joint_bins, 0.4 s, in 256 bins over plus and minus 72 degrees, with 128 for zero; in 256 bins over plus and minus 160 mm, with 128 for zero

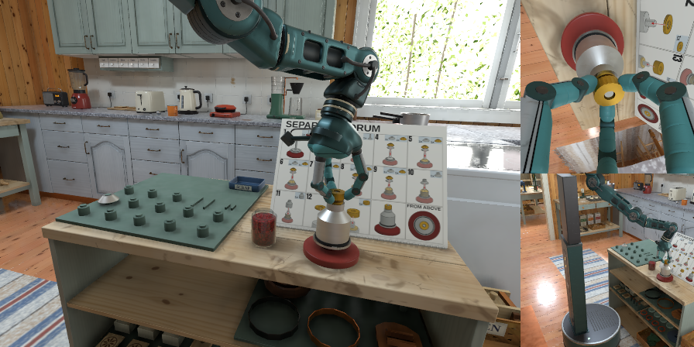R joints 41 48 35 -5 -109 -12, 471 -356 143, 21 -11 -97, 84 -48 24, 26, tips 0 -21 151, 19 11 152, -18 10 151. Torso joints 800. Base. Camera -102 -421 340, 89 37 -28, 39 -92 3

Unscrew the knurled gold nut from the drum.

126 122 142 99 146 42 19 128 128 128 128 128 128 128 128 128 128 128 128 128
